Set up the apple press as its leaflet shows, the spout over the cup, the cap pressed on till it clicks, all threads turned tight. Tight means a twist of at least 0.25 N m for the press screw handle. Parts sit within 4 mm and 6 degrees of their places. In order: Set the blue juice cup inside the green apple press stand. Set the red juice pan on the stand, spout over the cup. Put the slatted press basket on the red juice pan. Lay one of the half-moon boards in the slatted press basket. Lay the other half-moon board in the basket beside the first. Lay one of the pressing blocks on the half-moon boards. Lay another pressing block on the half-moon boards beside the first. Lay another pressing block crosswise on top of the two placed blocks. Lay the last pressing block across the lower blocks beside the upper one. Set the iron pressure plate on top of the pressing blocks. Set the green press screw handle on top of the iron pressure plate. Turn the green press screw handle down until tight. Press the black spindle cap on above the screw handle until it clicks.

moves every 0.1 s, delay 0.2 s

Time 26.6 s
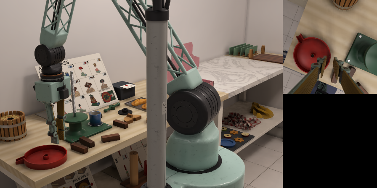C518 R411656585501600500545500589027e456466560

R500511500500501500500
R500518500
R500521499
R500519500
R500511500500500501472
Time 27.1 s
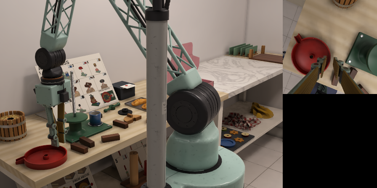C518 R412662585501600500546500589028e451470563

R501505500
hold
hold
hold
hold
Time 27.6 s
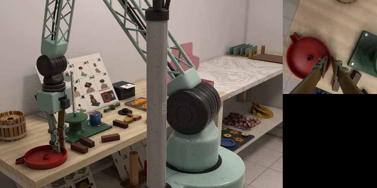C518 R411667585500600500546500589006e449472564

R500498500
R500492500
R500483500500501500500
R500470499500508500500
R500459500500517500500
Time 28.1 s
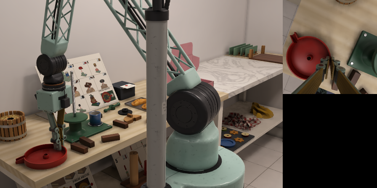C518 R412662585500600500547500588005e452470562

R500454500499523500500
R499456501498527500500
R499459501498528500500
R500461501499528500500
R500463502499528500500
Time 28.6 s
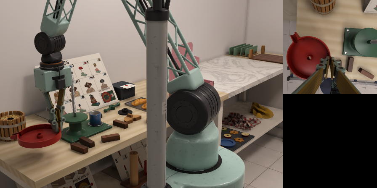C518 R412641585500600500579500561005e468457553

R500464502499529500500
R501465502499528500500
R501465502499528500500
R501466503499528500500
R501467503499528500500
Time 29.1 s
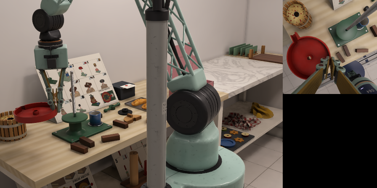C518 R412619586500600500600500505005e482450546

R501467503500528500500
R501467504500528501500
R502466505500528501500
R503467506500528501500
R502467506500528500500
